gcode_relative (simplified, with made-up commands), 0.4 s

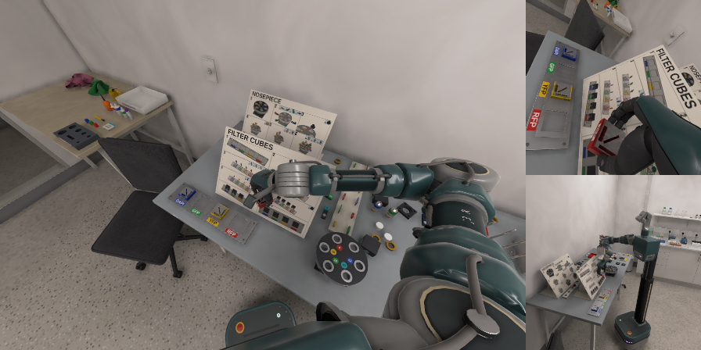R 439 -99 166, 0 0 -100, 95 31 0, 46, tips 16 15 125, 23 76 125, 7 76 125, -10 43 56, -22 42 51. Base. Head -14 51. Camera 127 -25 679, 61 -15 -78, -24 -97 0

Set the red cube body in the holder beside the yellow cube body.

G91 G1 X0.0 Y0.0 Z0.0 A0.0 B0.0 C0.0 S31.7
M100 (base) 2.6 -30.8 4.7
